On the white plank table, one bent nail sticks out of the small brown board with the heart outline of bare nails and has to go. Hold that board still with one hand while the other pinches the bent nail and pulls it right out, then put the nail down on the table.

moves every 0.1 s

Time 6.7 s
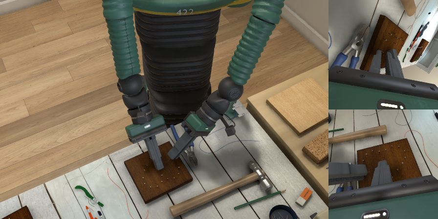C553 R497749384530572437410499456000e469628456 L506746392439568459450427453013e572638461

L499500497
L499501497
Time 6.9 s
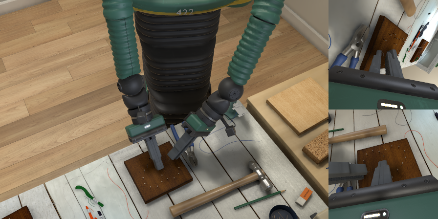C553 R497749384530572437410499456000e469628456 L506746392439568459450427453013e572638461

hold
hold
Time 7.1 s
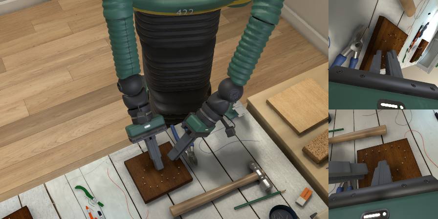C553 R497749384530572437410499456000e469628456 L506746392439568459450427453013e572638461

L498502498501501500500
L496504496
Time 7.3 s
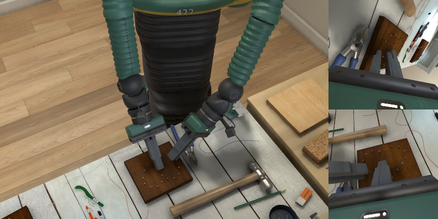C553 R497749384530572437410499456000e469628456 L505746392439568460450427453013e571639461

L496505494
L497504495
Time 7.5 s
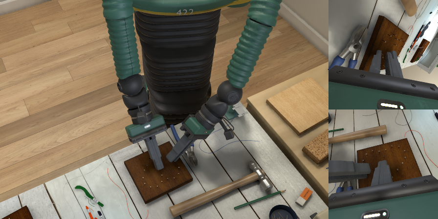C553 R496749384530572437410499456000e469628456 L505747391439568460450428453013e570640460

L498503495
hold
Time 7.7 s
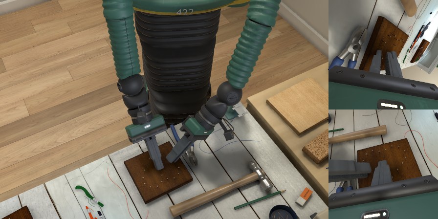C553 R496749384530572437410499456000e469628456 L505747390439568460450428453013e569640460

L497503496500500500487
hold
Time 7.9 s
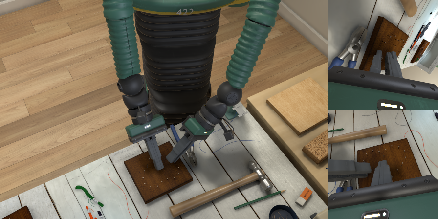C553 R496749384530572437410499456000e469628456 L504747390439568460449428453005e569640460

hold
hold
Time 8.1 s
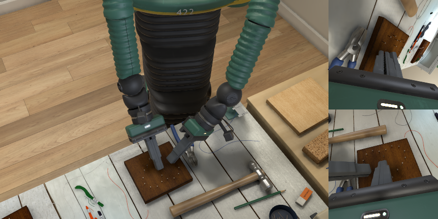C553 R496749384530572437410499456000e469628456 L504748390439568461449428453003e569641460

L498502497
L498505496502497501500
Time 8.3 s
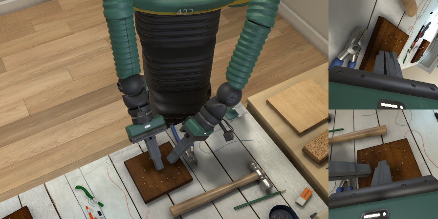C553 R496749384530572437410499456000e469628456 L504748390439568461449428453003e568641460

L497509496504495503500
L496512495507492504500
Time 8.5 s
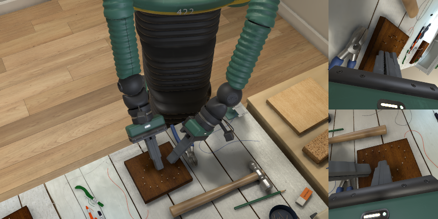C553 R496749384530572437410499456000e469629456 L504748390438568460453428450003e569641460

L496515495509490505500
L497515495510489505500
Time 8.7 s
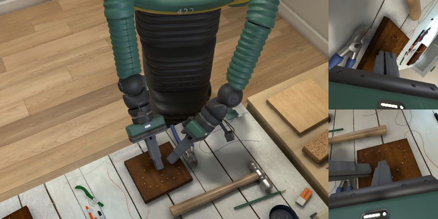C553 R496749384530571437410498456000e469629456 L504748390438567460459429443003e568642460

L497516495511488505500
L497516495511488505500
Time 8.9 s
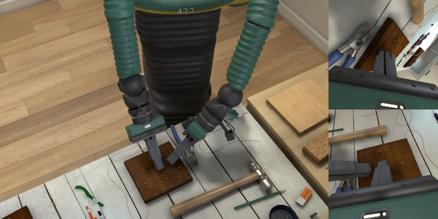C553 R496749384530571437410498456000e469629456 L504748390438567460467431436003e568642460

L497517495511488505500
L498517495511488506500
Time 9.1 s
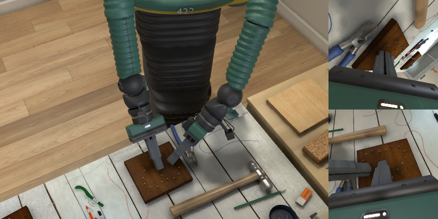C553 R496749384530571436410498456000e469629456 L505748389438568460474435429003e567642460

L499515496511489506500
L499509497508492503500
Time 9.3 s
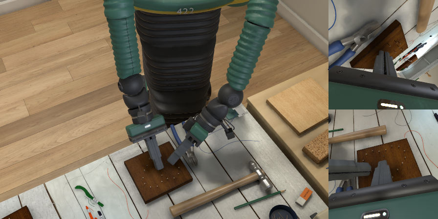C553 R496749384530571436410498456000e469629456 L505748389437567460483438423003e567642460

L499500497503496499500
L499493497499501498500
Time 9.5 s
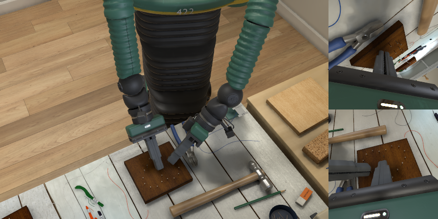C553 R496749384530571437410499456000e469629456 L505748390439568460484440421003e567641460

L499485496496505497500
L499480497493507496500
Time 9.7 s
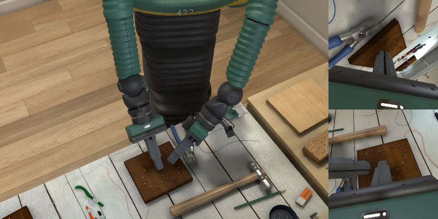C553 R496749384530572437410499456000e469628456 L505745389439568460481438424003e567638461

L499480499492509495500
L500484499492509495500
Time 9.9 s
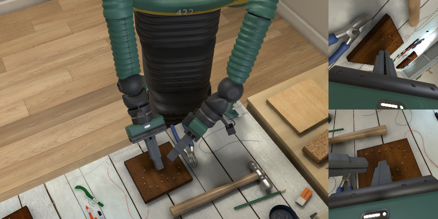C553 R496749384530572437410499456000e469628456 L504740389439568460474435429003e568635461

L500489499494508495500
L500495499496505497500
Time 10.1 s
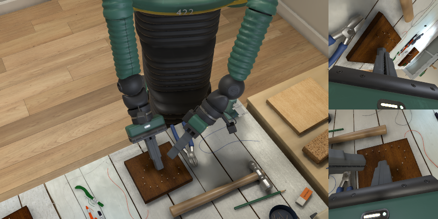C553 R496749384530572437410499456000e469628456 L505738389439568460467432434003e568632462

Le496499500
hold
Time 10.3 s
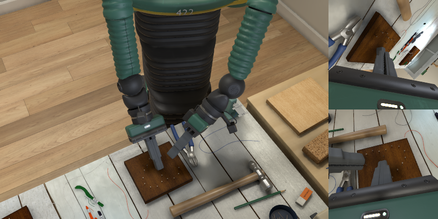C553 R496749384530572437410499456000e469628456 L505737389439568460466431436003e567632462

hold
hold
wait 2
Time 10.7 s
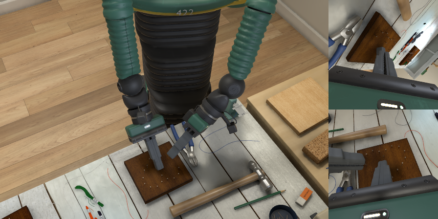C553 R496749384530572437410499456000e469628456 L505737389439568460466431436003e567632462

L500501499
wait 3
R499503502 L509498498500499499500
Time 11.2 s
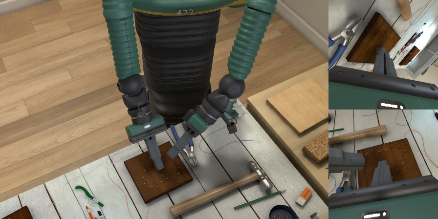C553 R496749384530572437410499456000e469628456 L505737389439568460466431436003e567632462

R499496502 L519496497499498499500
R499490502 L530495496498497498500
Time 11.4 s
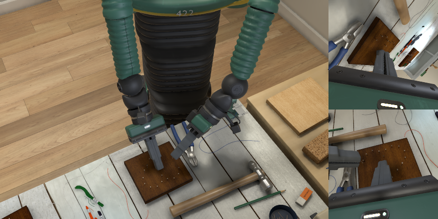C553 R496749384530573439410500456000e469627457 L509737387440569459466432436003e569631463

R500483502 L538495496498497498500
R500479505 L541499497498496498500
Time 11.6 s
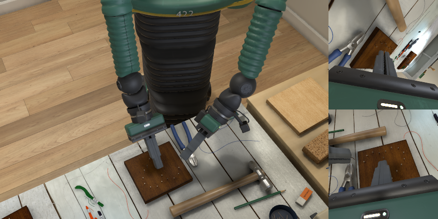C553 R496746384530573439410500456000e469624458 L516736386442569456466431436003e573629464

R499477506500500500540 L541504496497496498500
R497476507 L540511495497496498500
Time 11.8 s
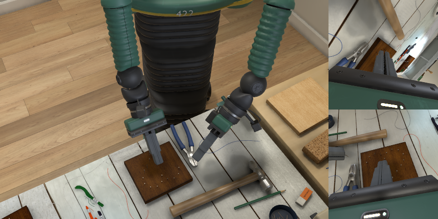C553 R496741385530573439410499456006e468620460 L525737385445569453467430436003e578629464

R496477508 L536517496498496498500
R495478511 L528521497498497498500
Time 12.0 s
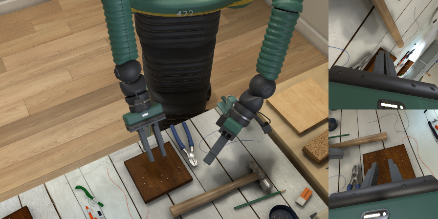C553 R495736387530573439410499456035e467615463 L533741384447569451468430436003e582632464

R494479512 L519523498498497498500
R494482512 L510520500
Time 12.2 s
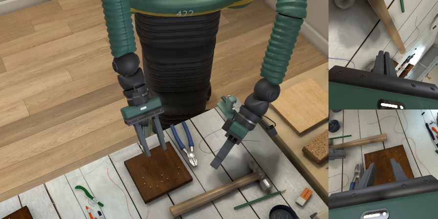C553 R494732389530573439410499456040e466611465 L537746383448569449468429437003e585636464

R495485512 L504515500
R496489510 L501511501
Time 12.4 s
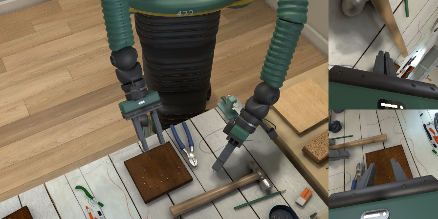C553 R493729392530573439410499456040e465608468 L539750383449569448469429437003e586639463

R497492507 L500507501e496508497
L500502501e497504498
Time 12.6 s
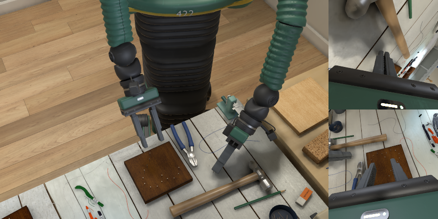C553 R492727393530573439410499456040e465606469 L539751383449569448469429437003e585641463

Le497503498
hold
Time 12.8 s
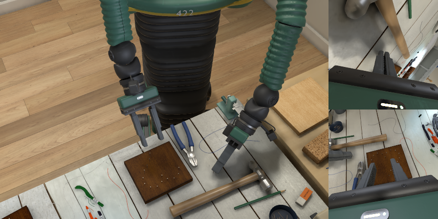C553 R492727393530573439410500456040e465606469 L539751383449569448469429437003e585641463

hold
hold
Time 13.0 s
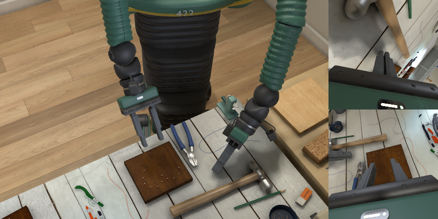C553 R492727393530573439410500456040e465606469 L539751383449569448469429437003e585641463

L500500502500500500510
L501499503500500500513
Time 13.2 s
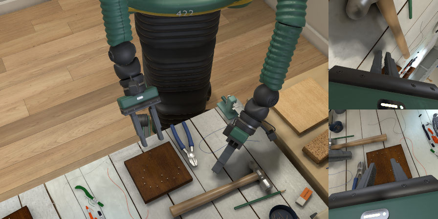C553 R492727393530573439410500456040e465606469 L539751383449568448469429437015e585641463

L503497505
L507495510500500499507
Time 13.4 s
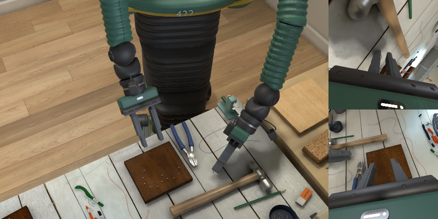C553 R492727393530573439410500456040e465606469 L539751384449568448469429437021e586641463

L510489512
L511482513500500500512
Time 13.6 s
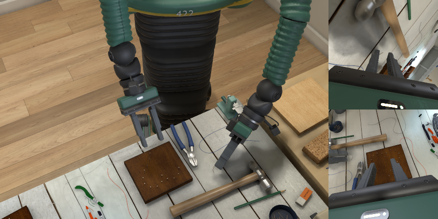C553 R492727393530573439410500456040e465606469 L542749386450569448468429437029e588638464

L513472514
L513465516500500500506
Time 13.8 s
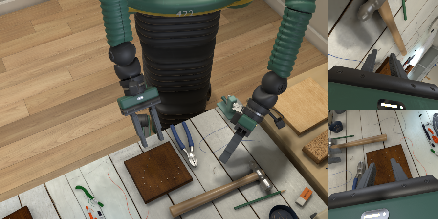C553 R492727393530573439410500456040e465606469 L545742389450569447469429437040e590632467

L512465515
L510469513
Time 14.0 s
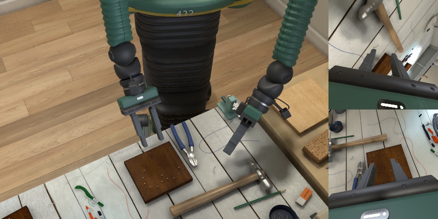C553 R492727393530573439410500456040e465606469 L548735392450569447469429437040e591625470

L507475509
L504482506501501501500
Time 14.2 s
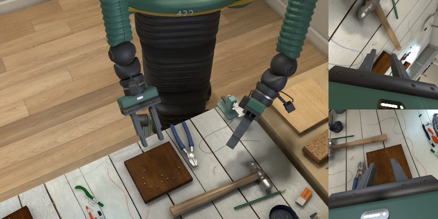C553 R492727393530573439410500456040e465606469 L549731393450569448469429437040e591620473

L502491504
hold
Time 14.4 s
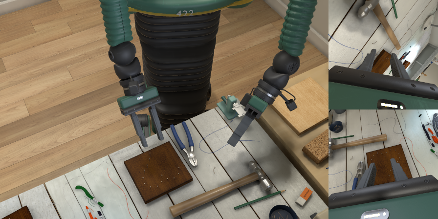C553 R492727393530573439410500456040e465606469 L550730394449569448469429437040e591618474

hold
L499498501
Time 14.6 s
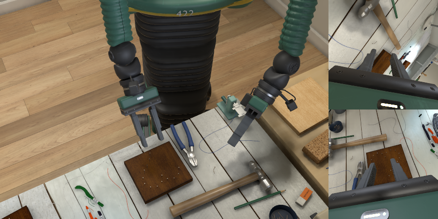C553 R492727393530573439410500456040e465606469 L550730394449569448469429437040e591618474

L499498501
hold
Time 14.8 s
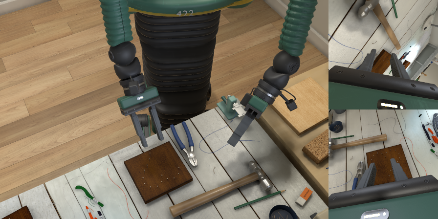C553 R492727393530573439410500456040e465606469 L549729394449569448469429437040e591618474

hold
hold
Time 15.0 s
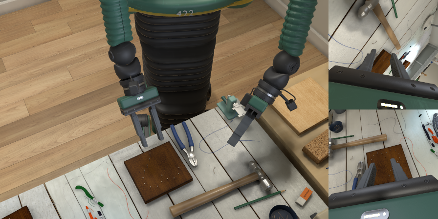C553 R492727393530573439410500456040e465606469 L549729394449569448469429437040e591618474

hold
hold
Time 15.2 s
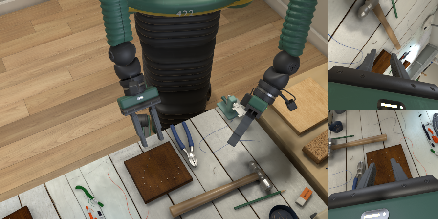C553 R492727393530573439410500456040e465606469 L549729394449569448469429437040e591618474

done
